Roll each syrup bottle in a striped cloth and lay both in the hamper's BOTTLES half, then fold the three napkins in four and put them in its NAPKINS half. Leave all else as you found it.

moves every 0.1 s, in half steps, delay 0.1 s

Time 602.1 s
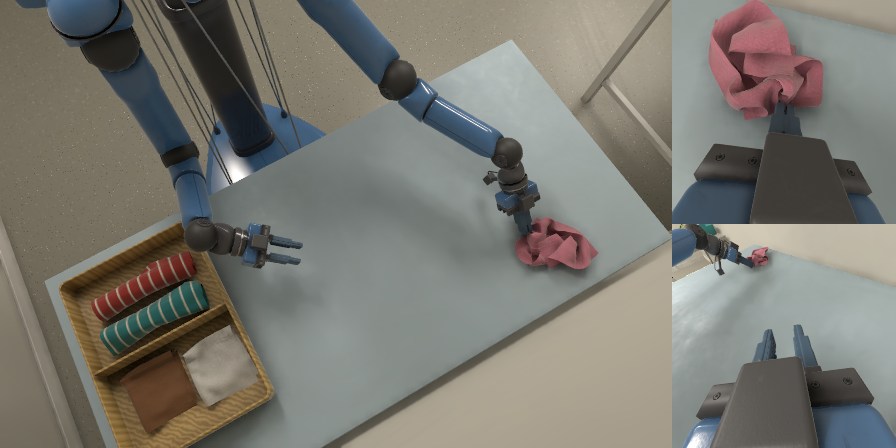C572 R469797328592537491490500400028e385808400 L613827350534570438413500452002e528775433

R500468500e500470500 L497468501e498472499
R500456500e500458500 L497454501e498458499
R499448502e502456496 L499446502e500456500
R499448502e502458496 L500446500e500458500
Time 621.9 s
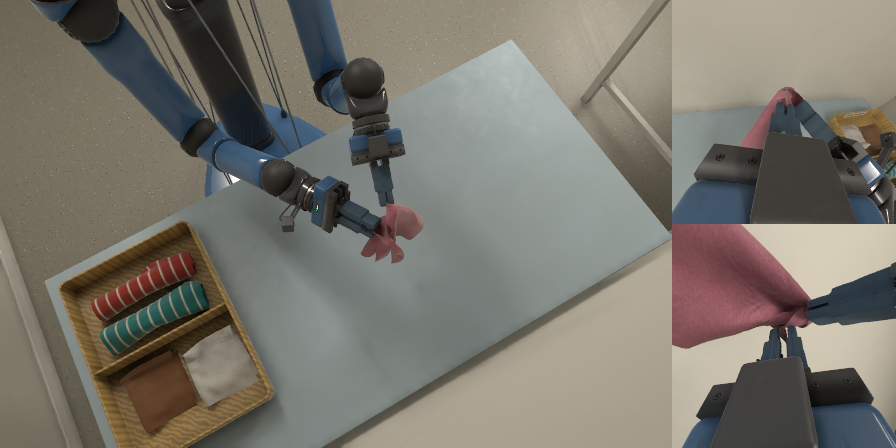C572 R513730322583482447514415551010e408777396 L517724331519538409402500480002e490769424

R500500500500500500495
hold
hold
hold
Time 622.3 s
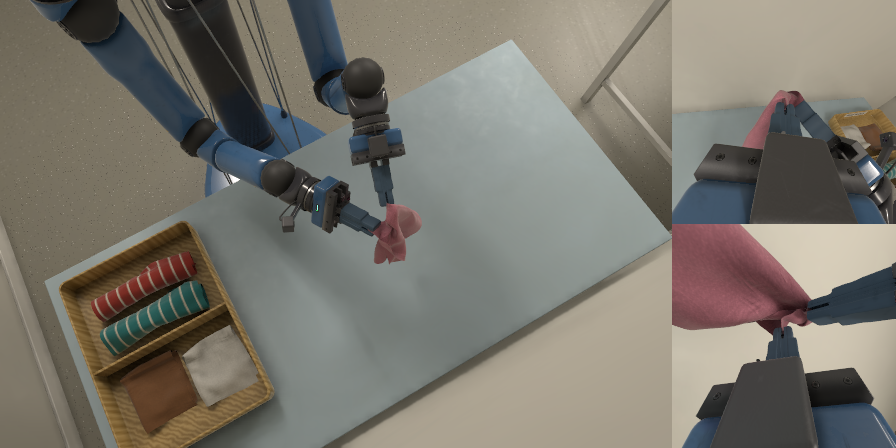C572 R513730322583482447514415551003e408777396 L517724331519538409402500480002e490769424

hold
hold
hold
hold
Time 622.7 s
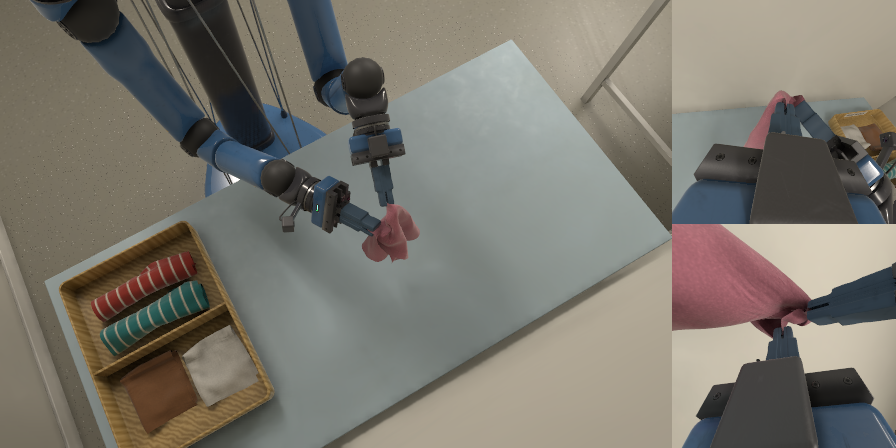C572 R513730322583482447514415551002e408777396 L517724331519538409402500480002e490769424

hold
hold
hold
hold
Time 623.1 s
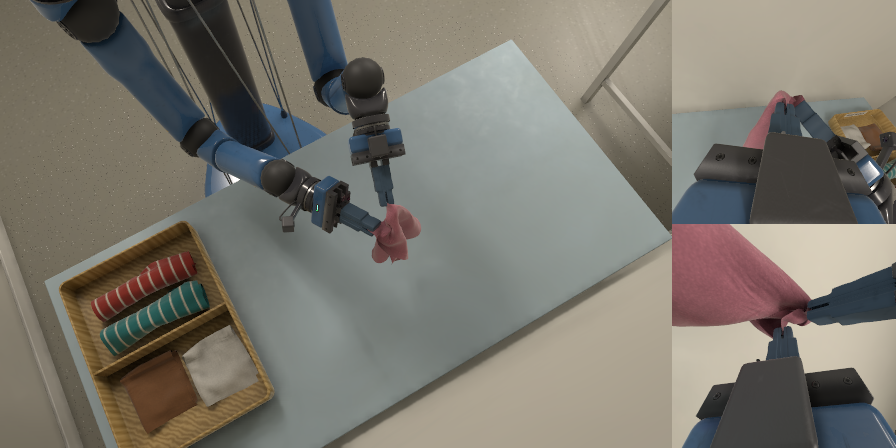C572 R513730322583482447514415551002e408777396 L517724331519538409402500480002e490769424

hold
hold
hold
hold
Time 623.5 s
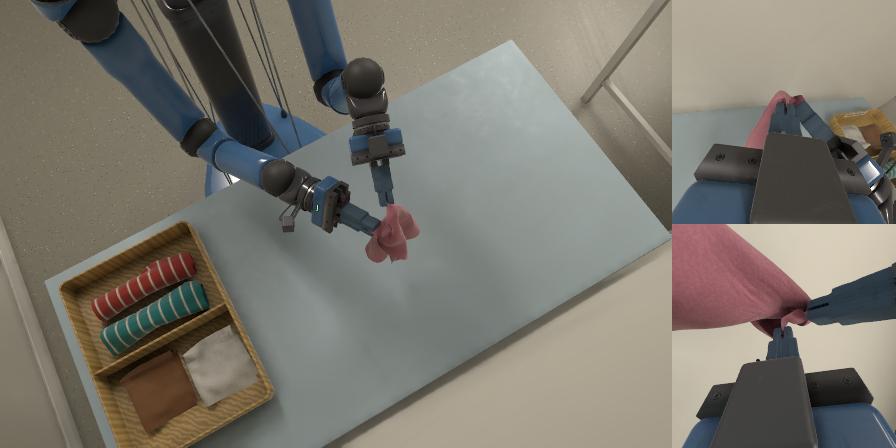C572 R513730322583482447514415551002e408777396 L517724331519538409402500480002e490769424

hold
hold
hold
hold
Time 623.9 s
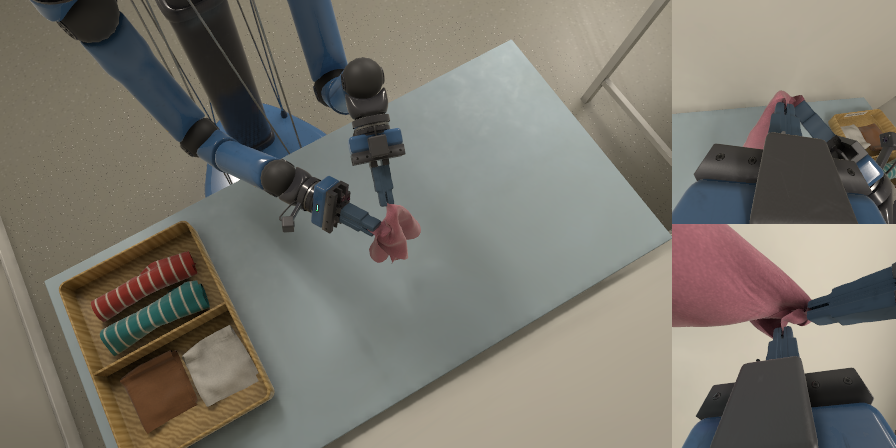C572 R513730322583482447514415551002e408777396 L517724331519538409402500480002e490769424

hold
hold
hold
hold
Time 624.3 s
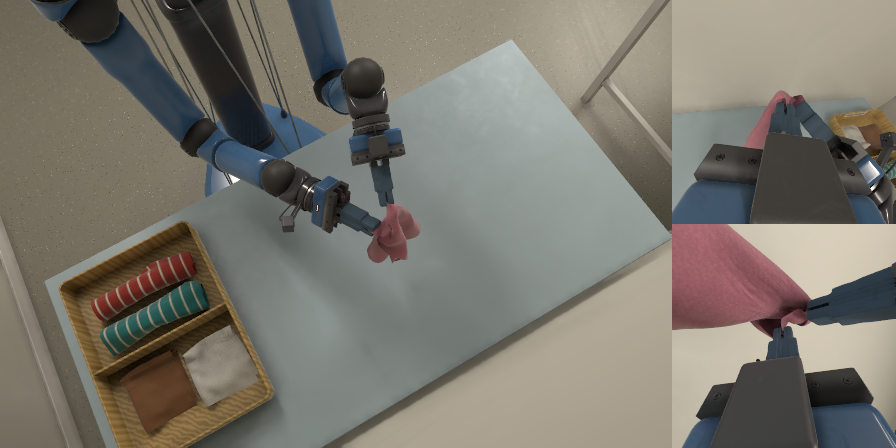C572 R513730322583482447514415551002e408777396 L517724331519538409402500480002e490769424

hold
hold
hold
hold
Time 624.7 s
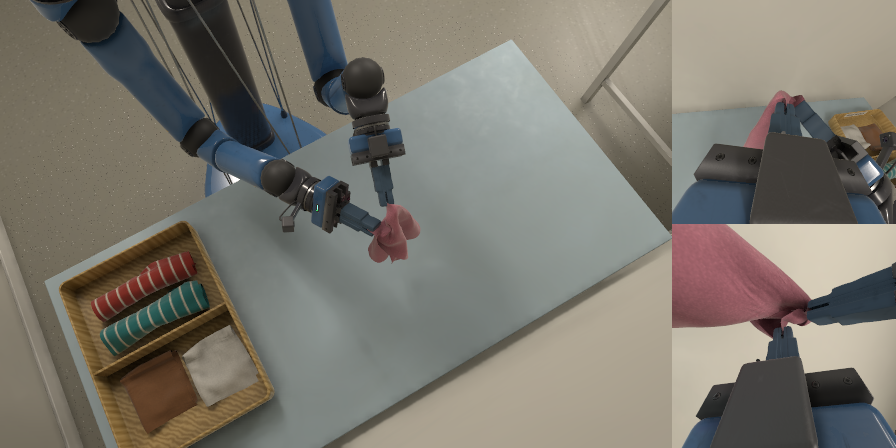C572 R513730322583482447514415551002e408777396 L517724331519538409402500480002e490769424

hold
hold
L500500500500500500510
L500500500500500500505
L501500503500500500508
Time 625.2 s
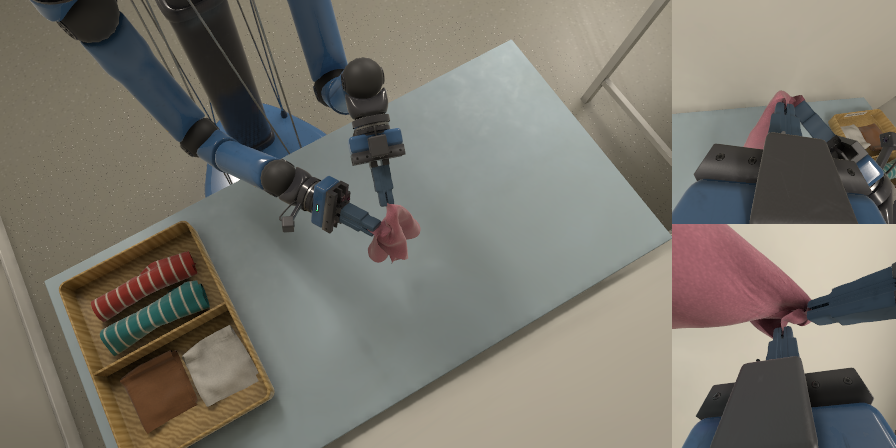C572 R513730322583482447514415551002e408777396 L517724331519538409402500480002e490769424

hold
L502498501500500500503
L502498501
R496498498 L504496511500500500504
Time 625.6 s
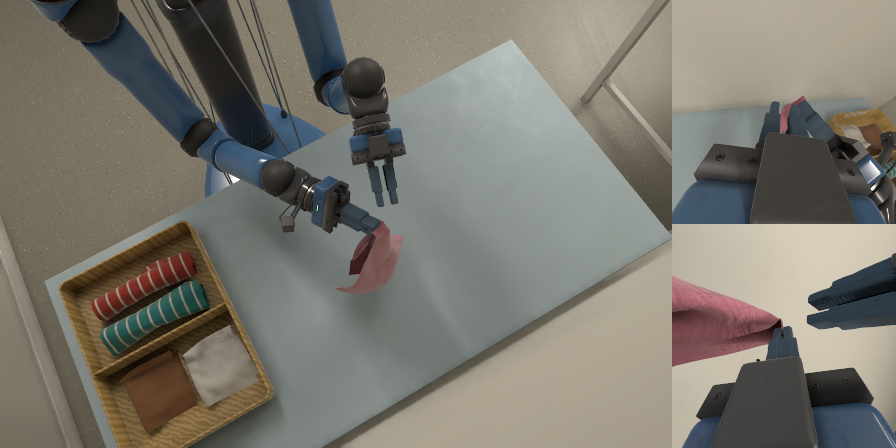C572 R513730322583482447514415551002e408777396 L518724332519538409402500480015e490769424

R493498496499502502500 L506490528
R487496494498504504500 L509486540500500500503
R484496492500506504500 L508484547
R482496491498508508500 L503492544499504502500
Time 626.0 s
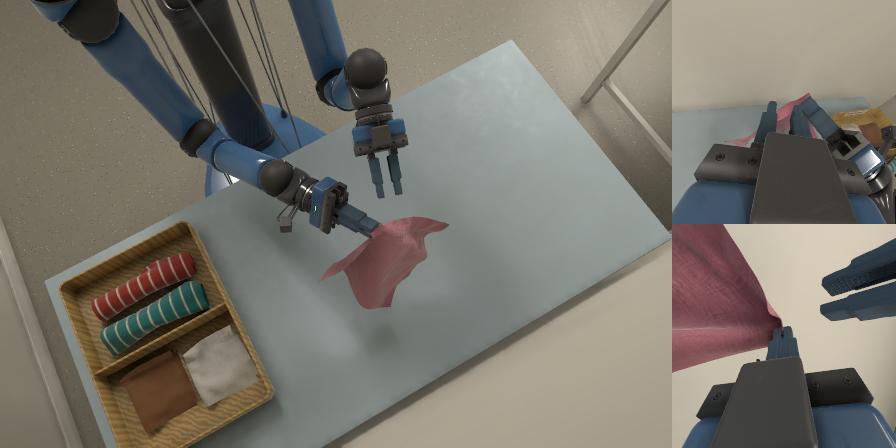C572 R511729321583483446516416551002e407777396 L519722337519538409402500480022e492770426

R479494489498514513500 L495504531497508501500
R475496487498518517500 L491516522496510500500
R472494488497520519500 L490526520496512500500
R471494487497522519500 L487532521495514502503
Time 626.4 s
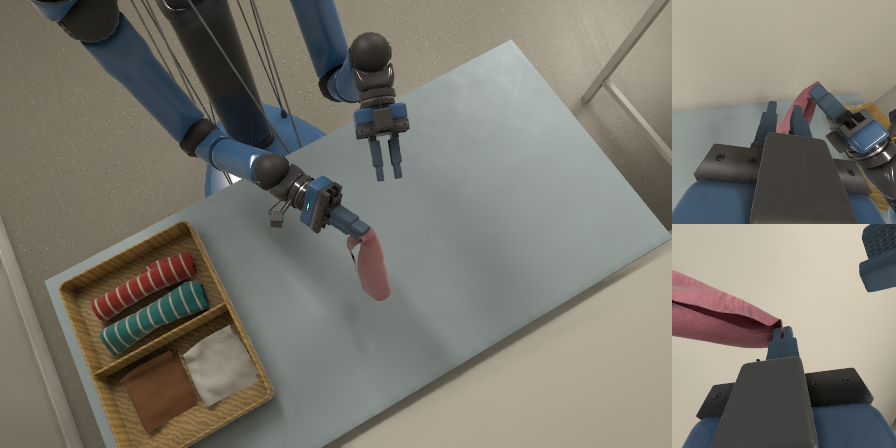C572 R507729319578489439528418550002e407777396 L519723344514536408401499484022e493772431

R469494486496524521500 L488536519493516501500
R468494488497526523500 L488540519493516501504
R466494487497526523500 L489544517493518501500
R464496486497526523500 L490546515493518501500
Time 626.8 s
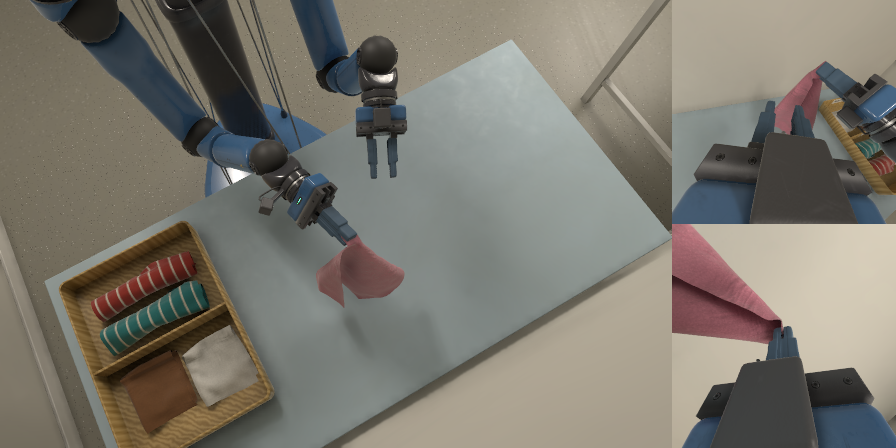C572 R500727316567499426549426545002e409777397 L516731348503532405400498496026e490778442

R464496486497526523500 L489548512493518501500
R466494487497526523500 L490550511495518502500
R467494486498524521500 L491548509495516502500
R467494486496522521500 L491550504494514499503
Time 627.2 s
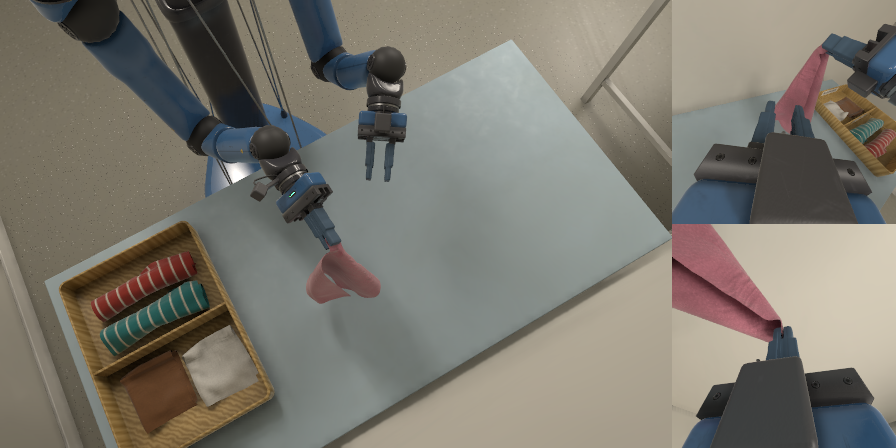C572 R491726312549509413571439534002e413775396 L514743351488526404401497511026e485783454

R469494486496522521500 L486556497494514499500
R467494486496524521500 L479560492495514502500
R465496485498524521500 L474562489495514502500
R465496485499522520500 L468566484496514500500
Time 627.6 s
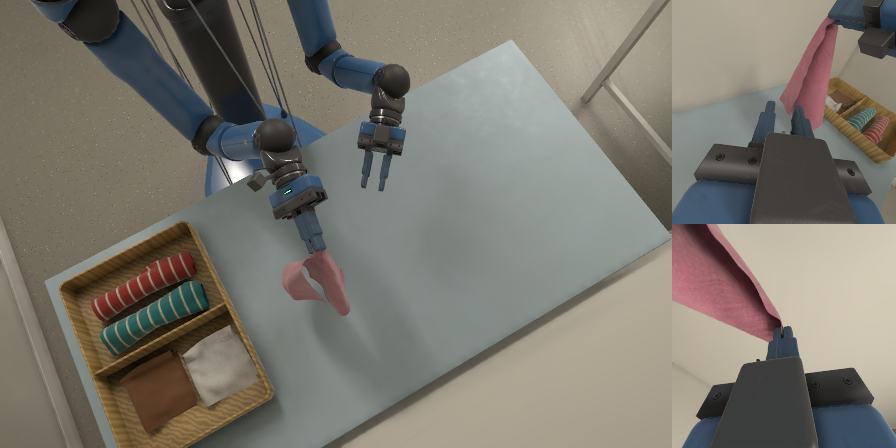C572 R484725309531513406585452522002e417773395 L510756351478522405403498522029e480785460

R467494486497522519500 L464570482496514500500
R469494486497522519500 L462570481496514500500
R471494487497520519500 L461570480496514500500
R476494490498518517500 L459568479496514500500
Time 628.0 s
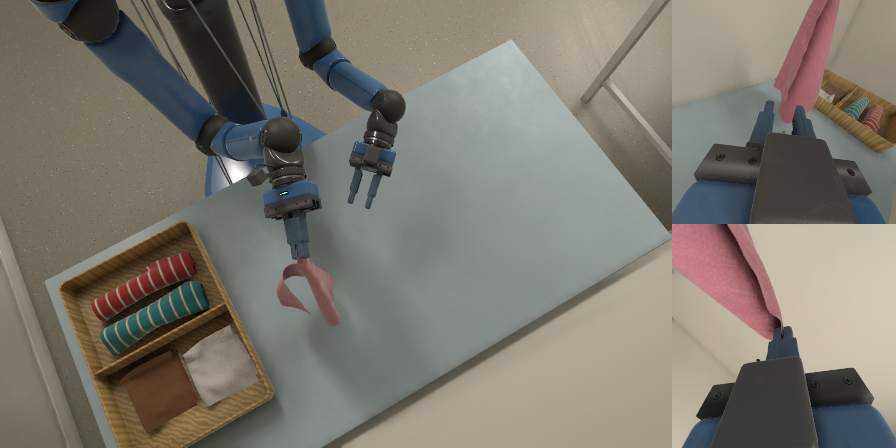C572 R477724306516514402593464509002e419771394 L503769347469519407405499531029e478786463

R481496493497516514500 L459566479495512502500
R487496495497510510500 L459562475496510500500
R494498499500504504500 L459558466497510501500
R498500499 L469542469
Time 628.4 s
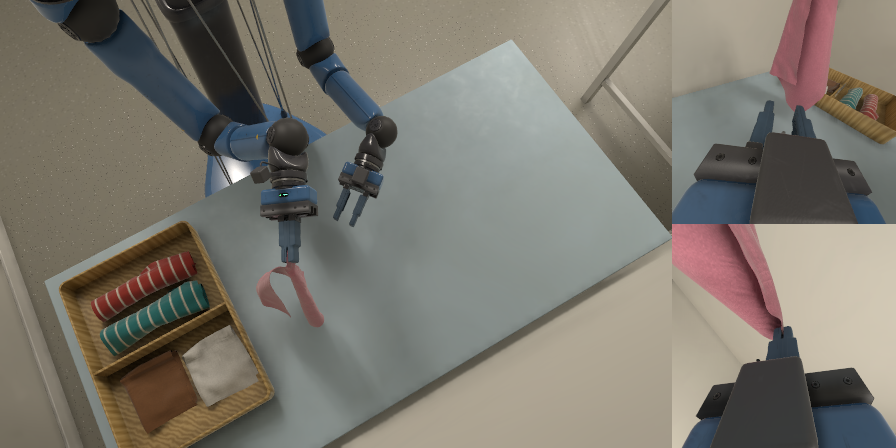C572 R473723304503513401597474499002e421769393 L493785341459514410409500541029e477786461

L485520486500502500500
hold
hold
hold
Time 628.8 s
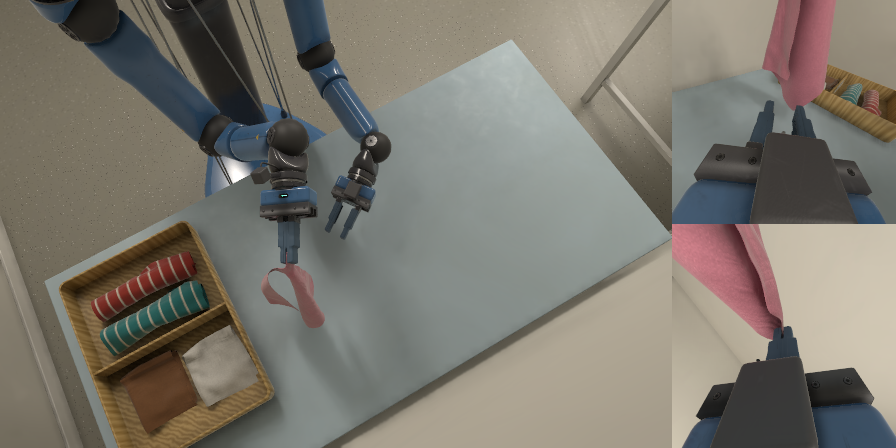C572 R473724304503514401597474499002e421769393 L490790338458514411410500543029e477785460

hold
hold
hold
hold
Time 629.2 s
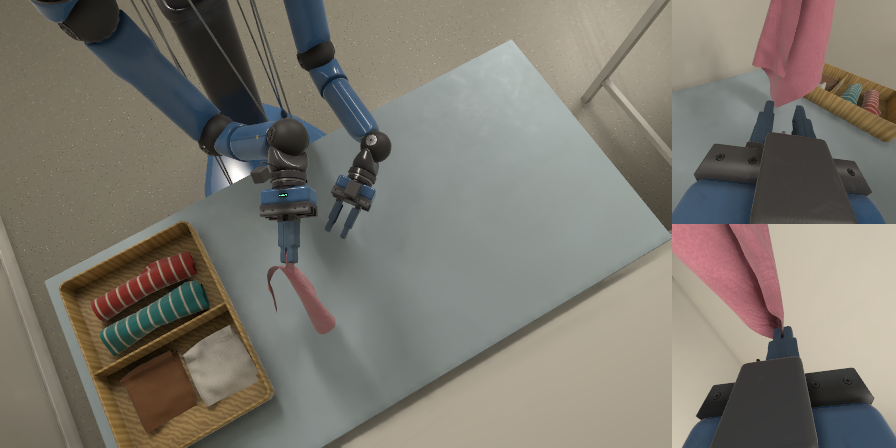C572 R473724304503514401597474499002e421769393 L490790338458514411410500543029e477785460

hold
hold
hold
hold
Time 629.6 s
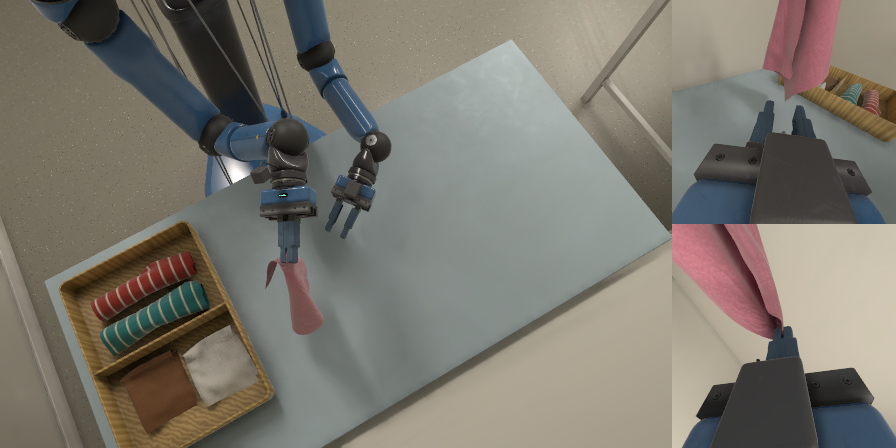C572 R473724304503514401597474499002e421769393 L490790338458514411410500543029e477785460

hold
hold
hold
hold
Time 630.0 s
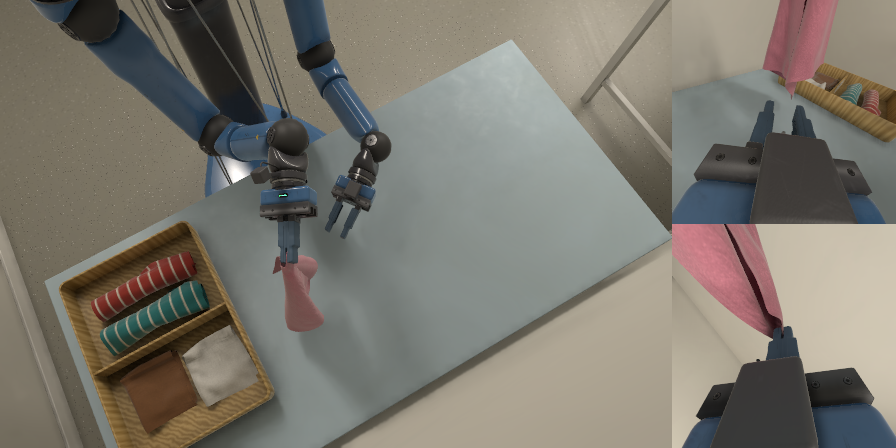C572 R473724304503514401597474499002e421769393 L490790338458514411410500543029e477785460

hold
hold
hold
hold
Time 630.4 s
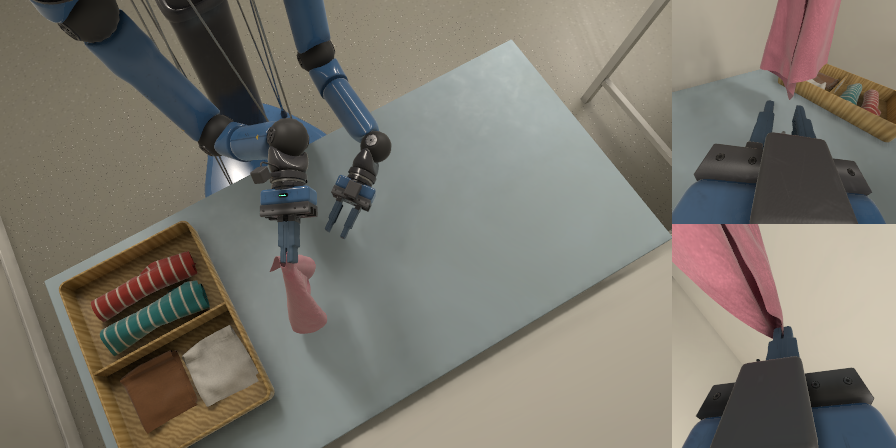C572 R473724304503514401597474499002e421769393 L490790338458514411410500543029e477785460

hold
hold
hold
hold
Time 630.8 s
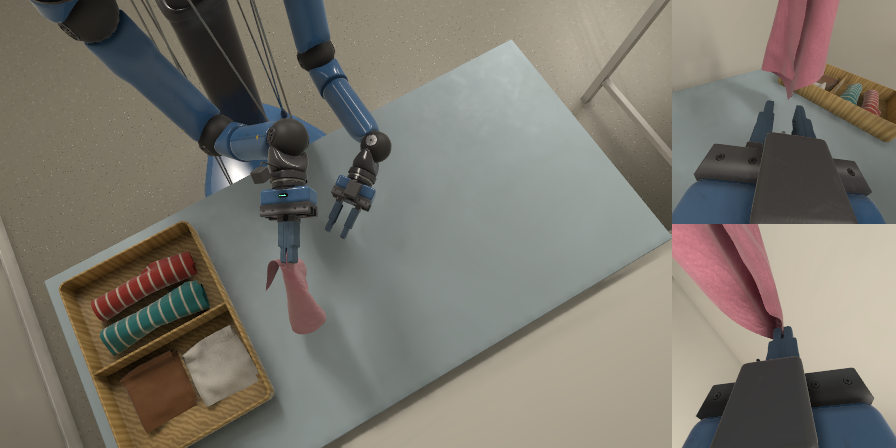C572 R473724304503514401597474499002e421769393 L490790338458514411410500543029e477785460

hold
hold
hold
hold
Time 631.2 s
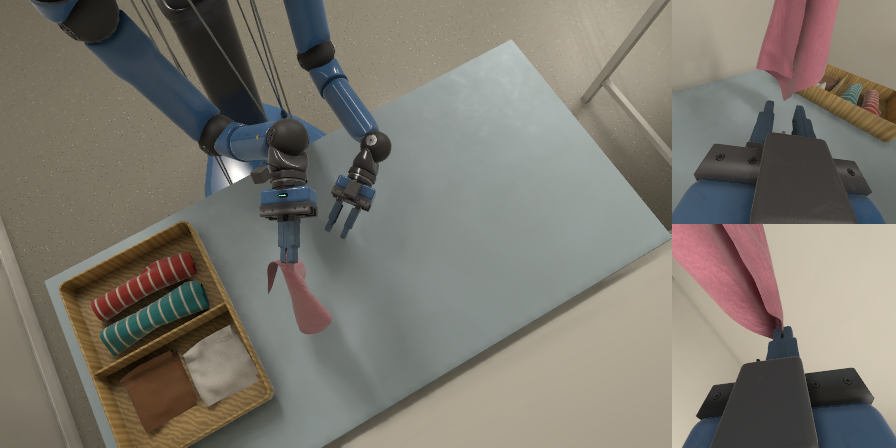C572 R473724304503514401597474499002e421769393 L490790338458514411410500543029e477785460

hold
hold
hold
hold
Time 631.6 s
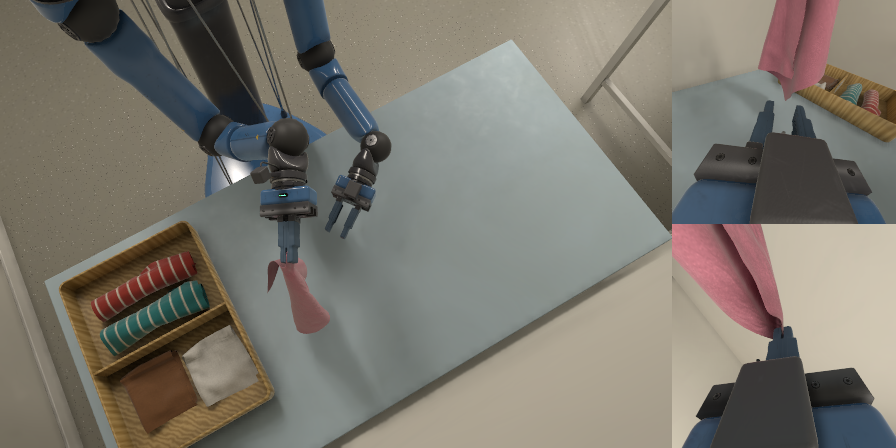C572 R473724304503514401597474499002e421769393 L490790338458514411410500543029e477785460

hold
hold
hold
hold
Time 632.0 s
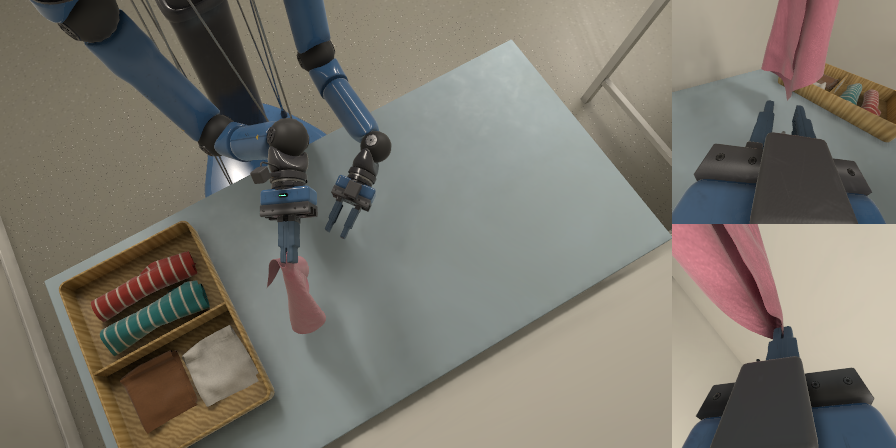C572 R473724304503514401597474499002e421769393 L490790338458514411410500543029e477785460

hold
hold
hold
hold
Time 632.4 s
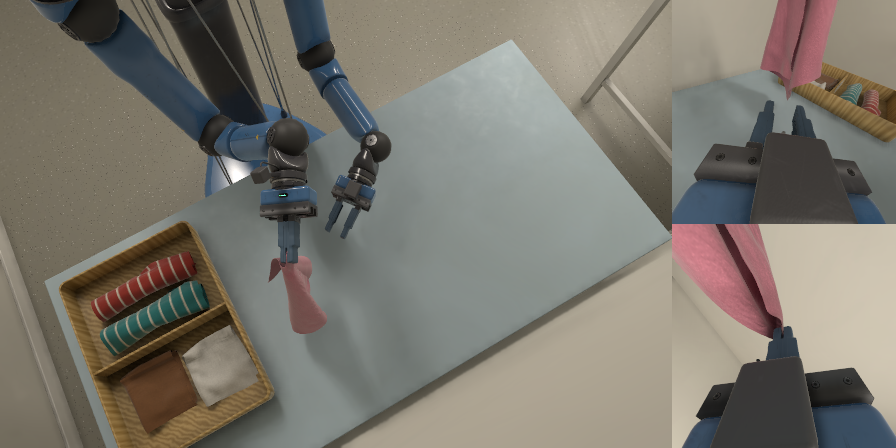C572 R473724304503514401597474499002e421769393 L490790338458514411410500543029e477785460

hold
hold
hold
hold
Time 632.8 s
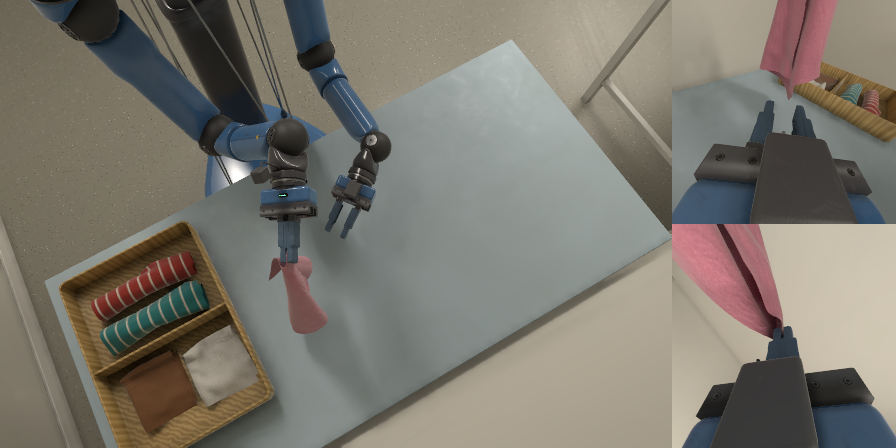C572 R473724304503514401597474499002e421769393 L490790338458514411410500543029e477785460

hold
hold
hold
hold
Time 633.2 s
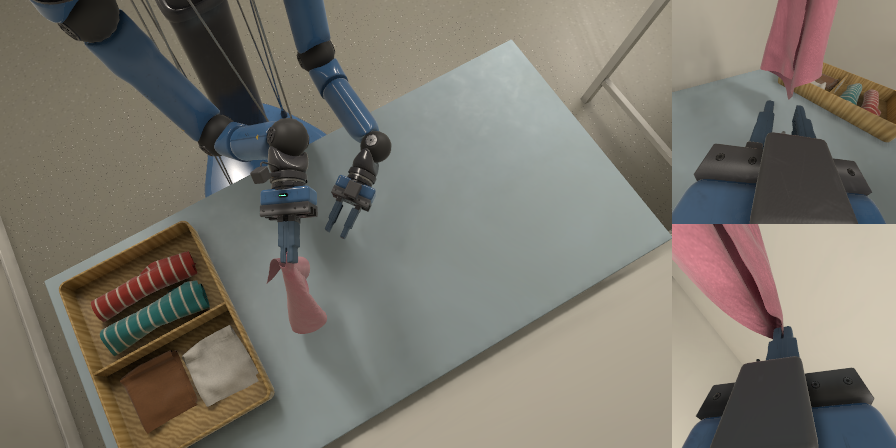C572 R473724304503514401597474499002e421769393 L490790338458514411410500543029e477785460

hold
hold
hold
hold
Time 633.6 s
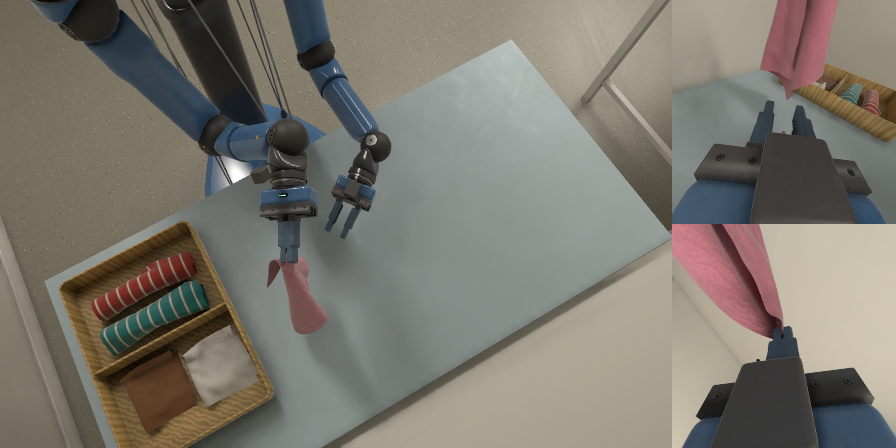C572 R473724304503514401597474499002e421769393 L490790338458514411410500543029e477785460

hold
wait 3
L498504490497500501500
L495508479
L492514471495498502500
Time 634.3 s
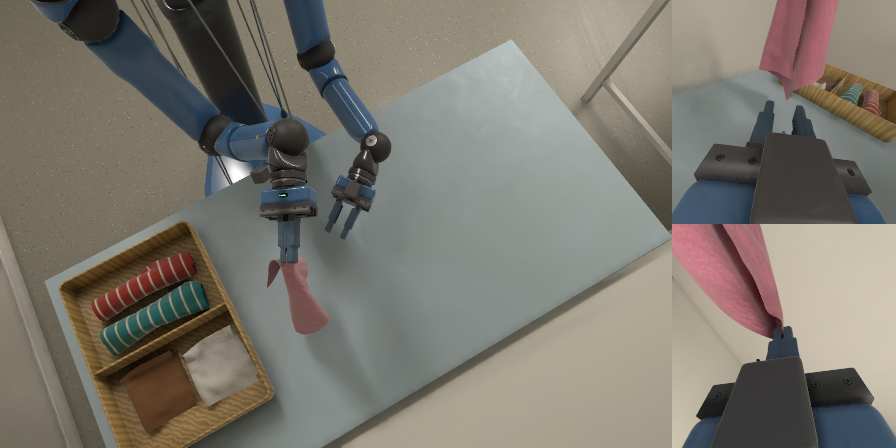C572 R473724304503514401597474499002e421769393 L490790337458513410410500543029e477785460

L490518466495496502500
L488522461495496502500
L488522458494496504500
L489522459494496504500
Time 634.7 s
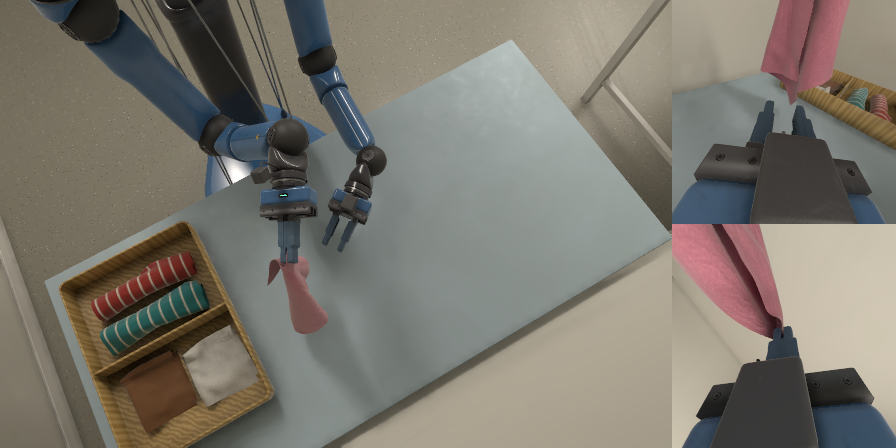C572 R473724304503514401597474499002e421769393 L488794329459509409409500541029e478784455

L489520463495496502500
L492516471496498503500
L495510479497498501500
L496504489
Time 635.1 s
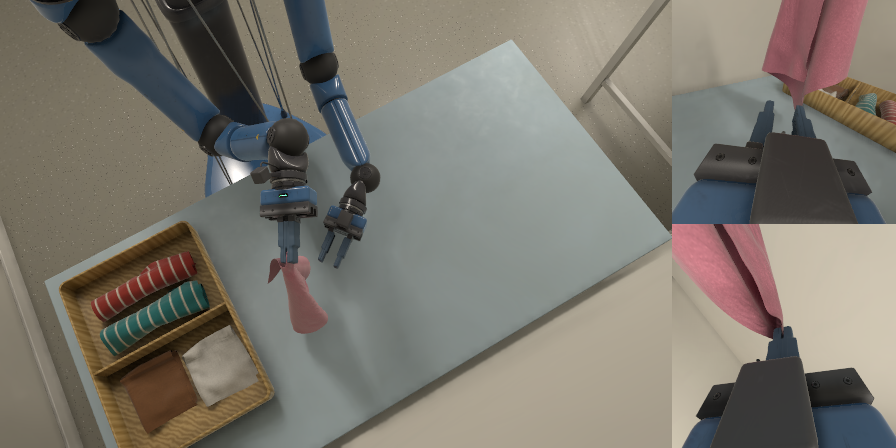C572 R473724304503514401597474499002e421769393 L486798321461505408408499539029e479782449

hold
L500500500
hold
L499500497499498502507
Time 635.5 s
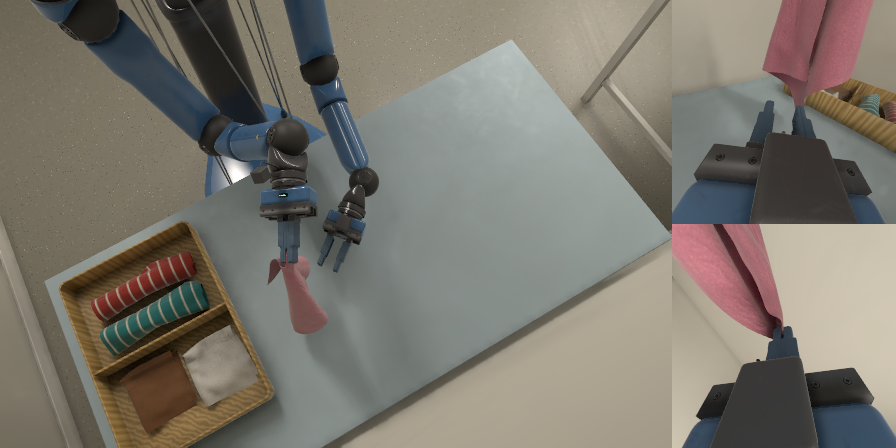C572 R473724304503514401597474499002e421769393 L485799320462504408408500538029e480782447

L492498480499496502500
L483498462500492500515
L477498448500486500500
L472498441500484500513
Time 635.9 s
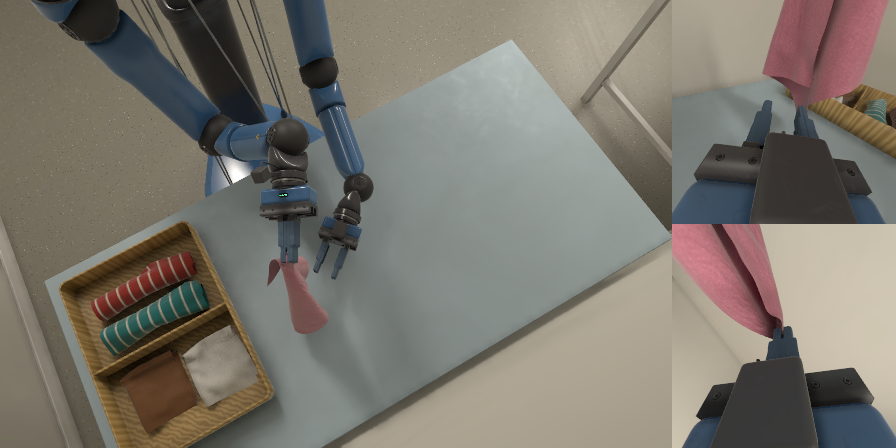C572 R473724304503514401597474499002e421769393 L482799312468503405405500532044e479781443

L466498443500480500500
L463498450500474500503
L464496460500474500500
L470498471501478498500
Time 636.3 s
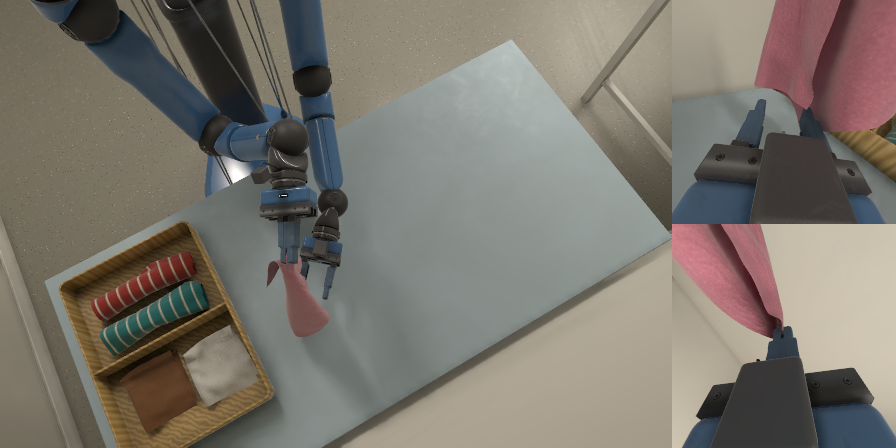C572 R473724304503514401597474499002e421769393 L475798301484503401401499516050e474778436

L483500485501486498500
hold
L500500500
hold
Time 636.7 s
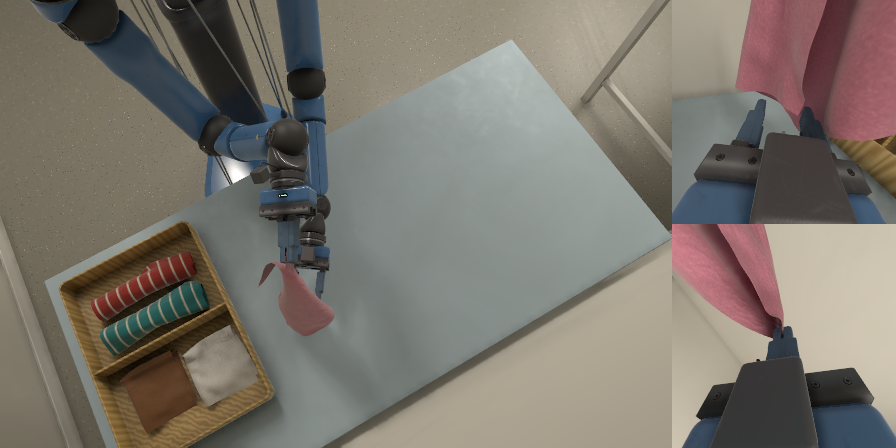C572 R473724304503514401597474499002e421769393 L472798299491504401400500509050e472778435

hold
hold
hold
hold
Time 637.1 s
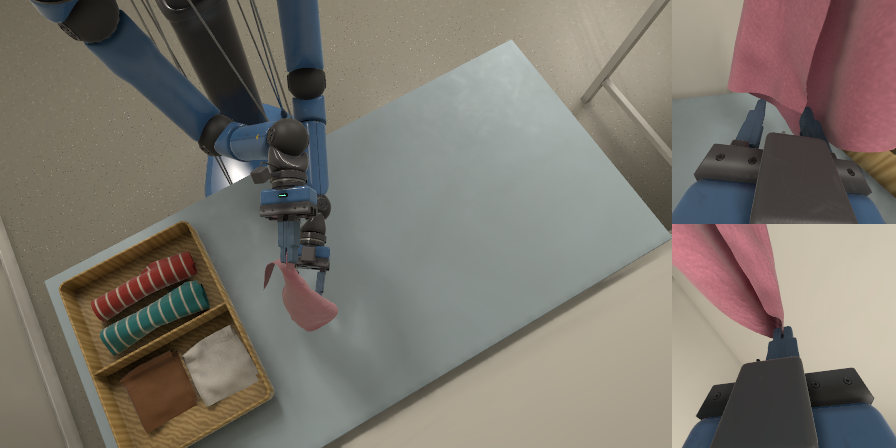C572 R473724304503514401597474499002e421769393 L472798299491504401400500509050e472778435

hold
hold
hold
hold
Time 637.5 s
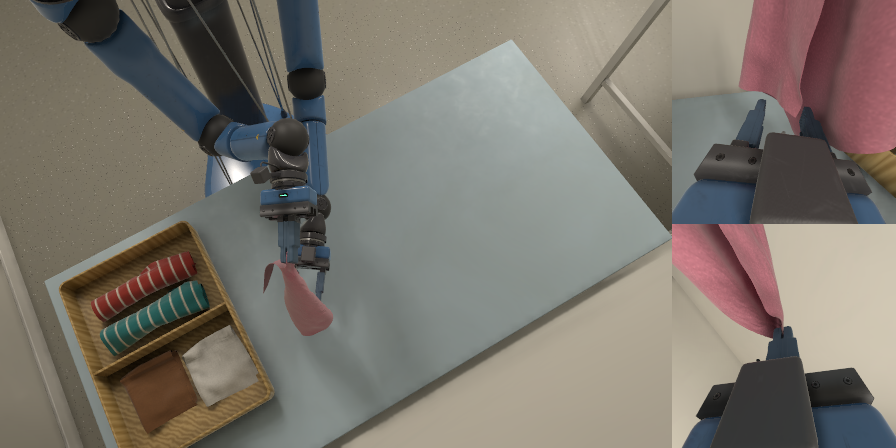C572 R473724304503514401597474499002e421769393 L472798299491504401400500509050e472778435

hold
hold
hold
hold
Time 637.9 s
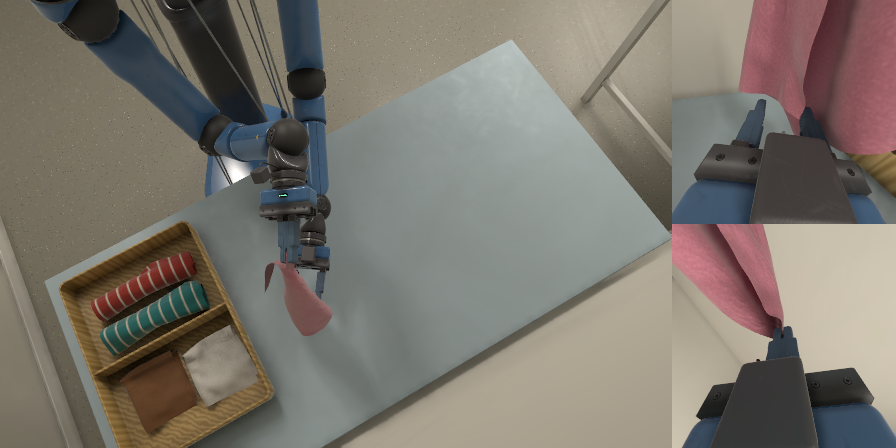C572 R473724304503514401597474499002e421769393 L472798299491504401400500509050e472778435

hold
hold
hold
hold
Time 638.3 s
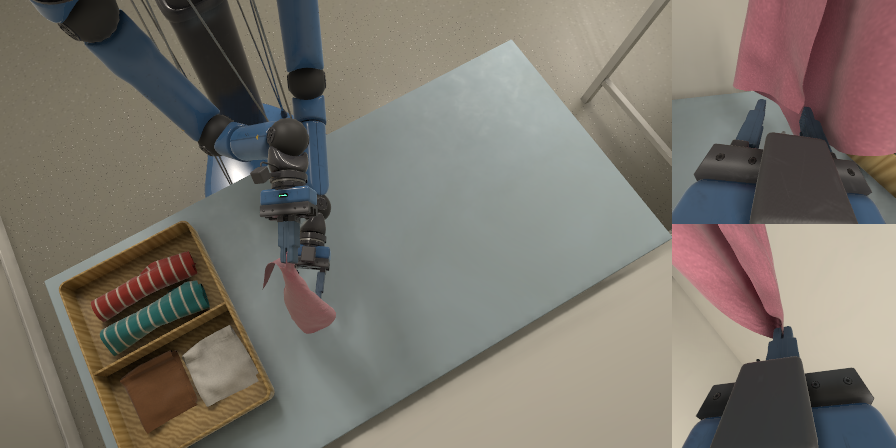C572 R473724304503514401597474499002e421769393 L472798299491504401400500510050e472778435

hold
hold
hold
hold
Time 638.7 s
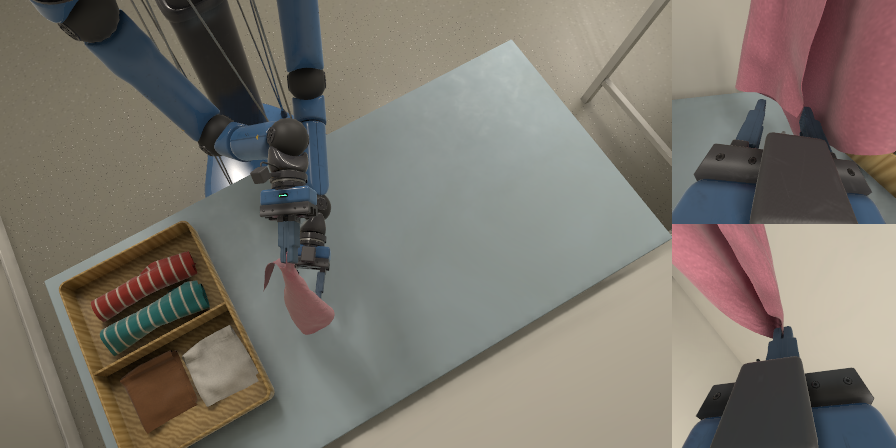C572 R473724304503514401597474499002e421769393 L472798299491504401400500509050e472778435

hold
hold
hold
hold
L500490500
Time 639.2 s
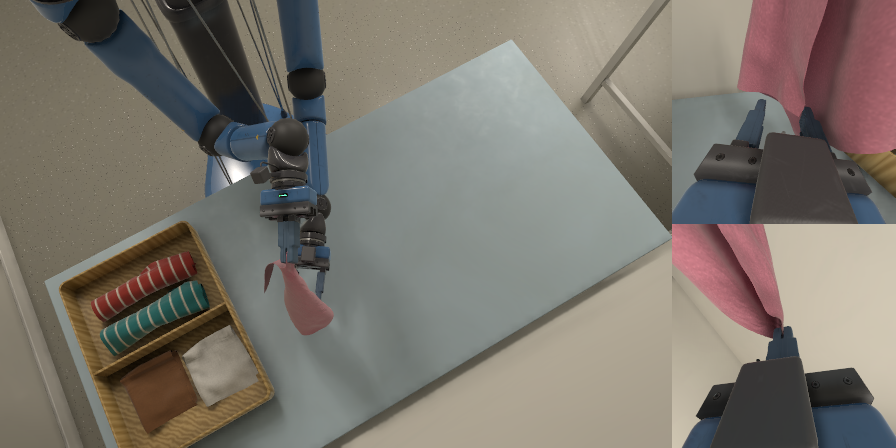C572 R473724304503514401597474499002e421769393 L472798299491504401400500509050e472778435

L497482501
L496476503
L498472504
L500470504
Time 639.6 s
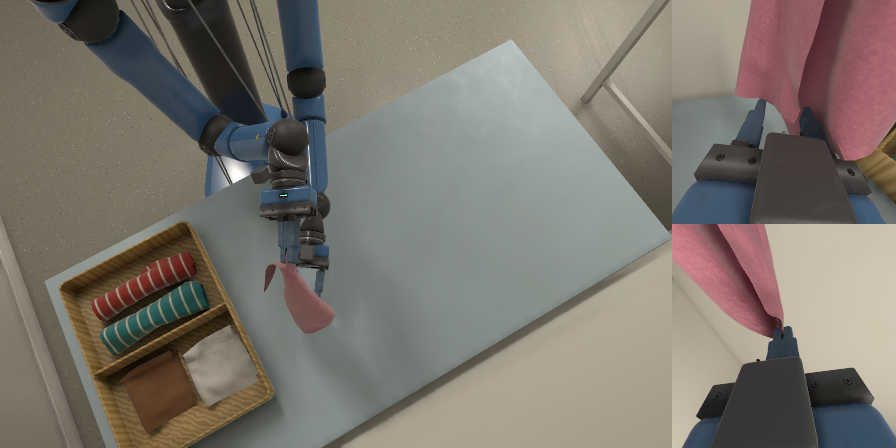C572 R473724304503514401597474499002e421769393 L472795299491504401400500510050e472778436

L501472507
L502478510
L503482508
hold
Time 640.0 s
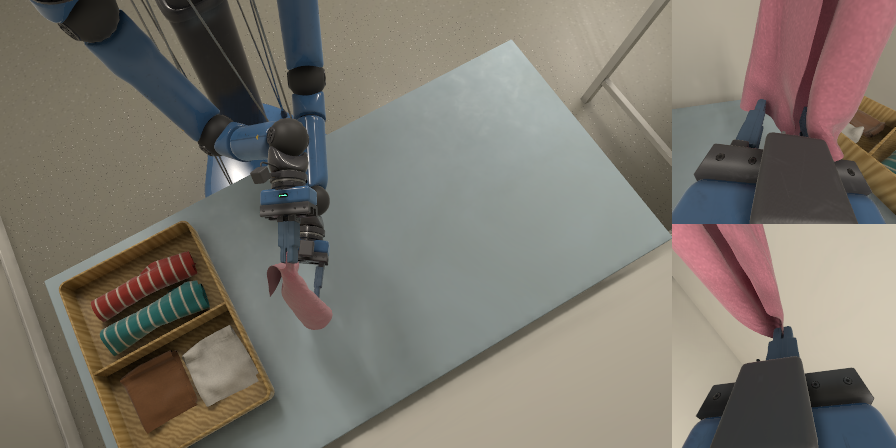C572 R473724304503514401597474499002e421769393 L472789301491504401400500509050e472779439

L499496502
hold
hold
L500498500
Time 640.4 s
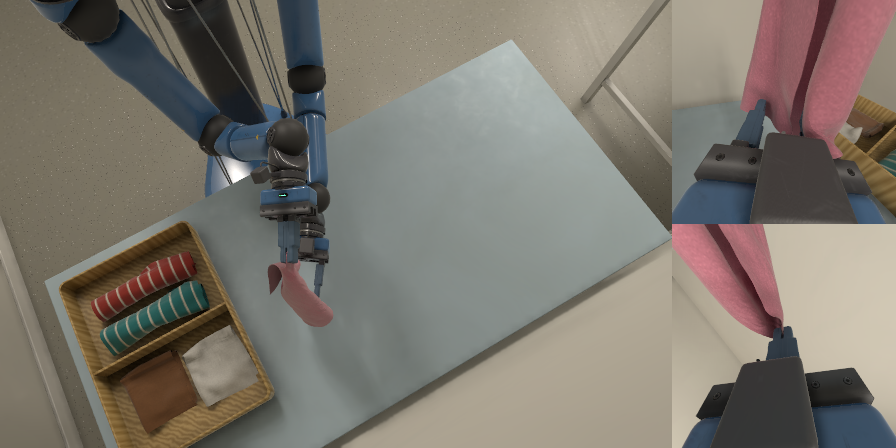C572 R473724304503514401597474499002e421769393 L472789301491504401400500509050e472779439

hold
hold
hold
hold
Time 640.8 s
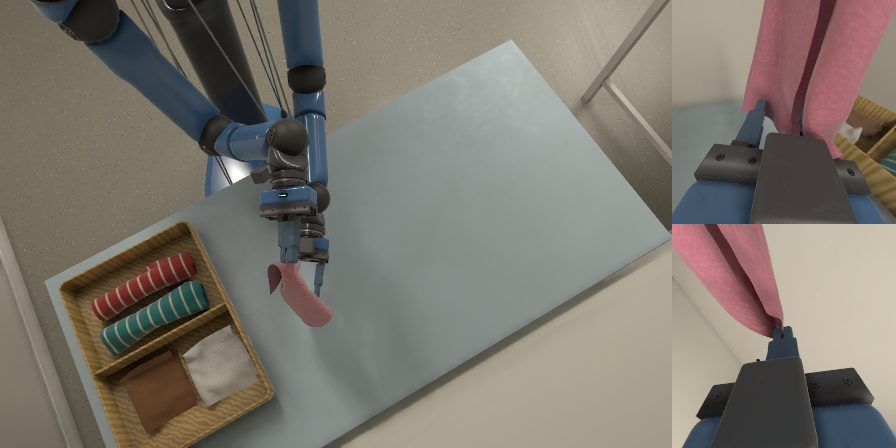C572 R473724304503514401597474499002e421769393 L472788301491504401400500509050e472779439

hold
hold
hold
hold
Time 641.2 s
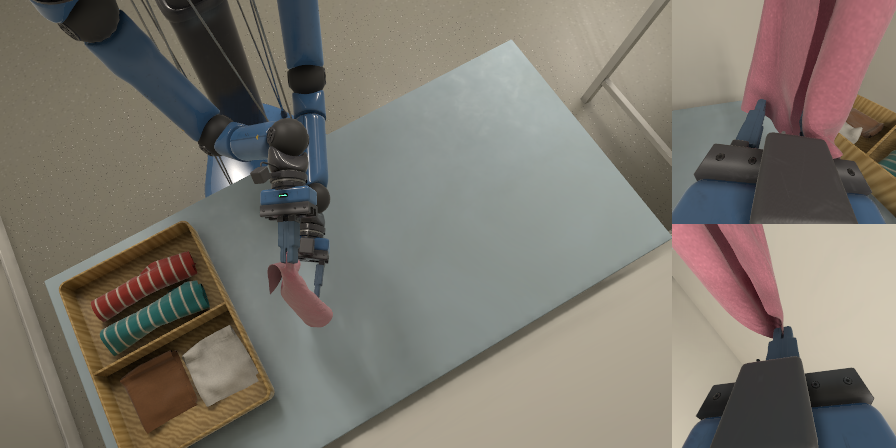C572 R473724304503514401597474499002e421769393 L472788301491504401400500509050e472779439

hold
L500500504500500500494
L498500508500500500489
L499502511
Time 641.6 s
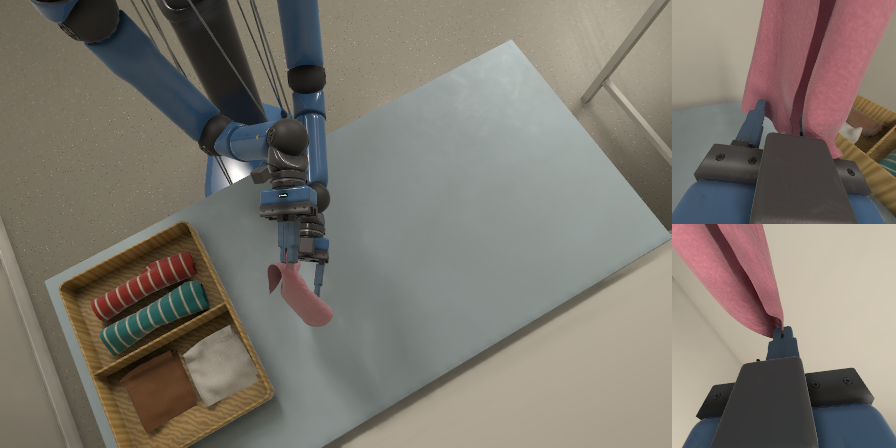C572 R473724304503514401597474499002e421769393 L472788301491504401400500510050e472780439

L500502513499500502485
L499502515
L499502515500500500495
L499500511
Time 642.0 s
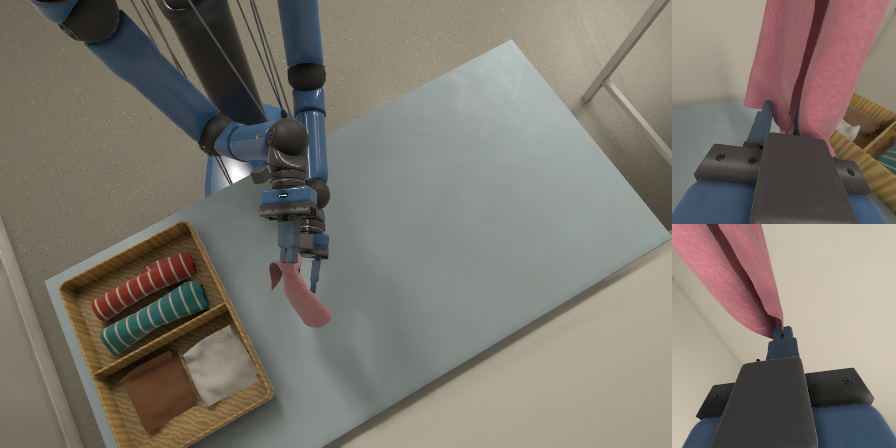C572 R473724304503514401597474499002e421769393 L472789304491503401400500509033e472781442

L500500509
hold
L499500502
hold
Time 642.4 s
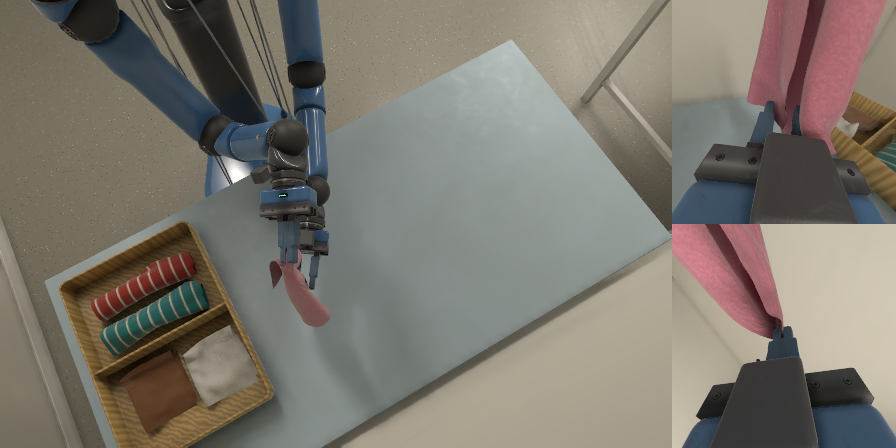C572 R473724304503514401597474499002e421769393 L472789306490504401400500510028e472781444

hold
hold
hold
hold
